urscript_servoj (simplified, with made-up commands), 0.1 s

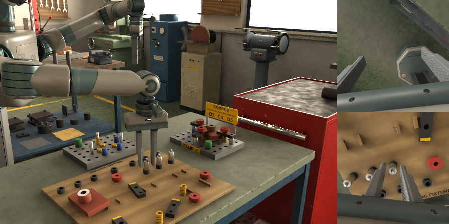R joints 96 51 -103 81 -85 83 -81, 674 -418 51, 0 0 -100, -94 -35 0, 31. L joints 119 46 -97 105 -68 98 -121, 556 259 273, 0 0 -100, 0 -100 0, 128. Torso joints 670. Base. Camera 784 -1407 540, -4 95 -31, 100 5 1
right: servoj([1.6835, 0.8941, -1.7926, 1.4177, -1.4780, 1.4481, -1.4181])
right: rq_move(194)
left: servoj([2.0687, 0.8091, -1.6968, 1.8261, -1.1807, 1.7120, -2.1179])
left: rq_move(0)
set_torso([0.670])
set_base([0.000, 0.000, 0.0000])

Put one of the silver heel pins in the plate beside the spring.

right: servoj([1.6718, 0.8940, -1.7938, 1.4189, -1.4843, 1.4345, -1.4160])
set_base([0.000, 0.000, 0.0003])
